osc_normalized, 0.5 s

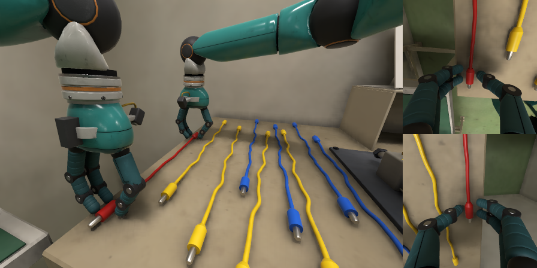R 637 -224 18, 7 -2 -100, 71 70 4, 24, tips 0 -21 146, 12 20 147, -12 20 147. L 413 3 18, -2 6 -100, -71 -71 -3, 23, tips 0 21 146, 12 -20 147, -12 -20 147. Base. Head -25 20. Camera 185 -39 193, 85 -40 -34, -42 -91 0

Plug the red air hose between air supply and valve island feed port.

[0.000, 0.000, 0.000, 0.000, 0.000, 0.000, 1.00, 0.000, 0.056, 0.002, 0.000, -0.056, 0.004, 0.000, -0.056, 0.004, 0.000, 0.000, 0.000, 0.000, 0.000, 0.000, 0.90, 0.000, -0.076, -0.007, 0.000, 0.058, -0.001, 0.000, 0.057, 0.000, 0.000, 0.000, 0.000, 0.000, 0.000]
